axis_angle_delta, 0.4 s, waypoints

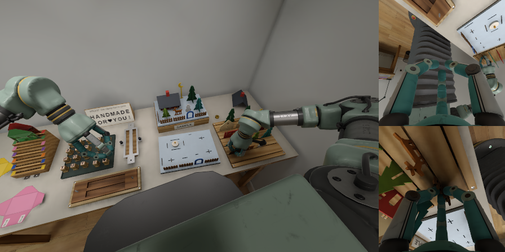R 338 -367 24, 0 0 -100, -41 91 0, 6, tips 0 -13 147, 10 6 147, -8 4 148. L 398 158 244, -43 -36 -83, 86 -44 -25, 14, tips 0 15 147, 13 -7 146, -13 -7 147. Base. Head -20 52. Camera 96 -26 672, 58 -21 -79, -34 -94 0

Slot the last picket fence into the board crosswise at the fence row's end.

right position: 0.4 1.5 4.6; rotation: 0.04 0.10 0.99 5.6; gripper: 1.7; thumb: 0.0 2.4 -1.5; index: -3.0 -1.7 -2.4; middle: 2.8 -1.5 -2.5
left position: 0.0 0.0 0.0; thumb: 0.0 0.1 0.0; index: 0.0 0.0 0.0; middle: 0.0 0.0 0.0
base: 0.0 0.0 0.0
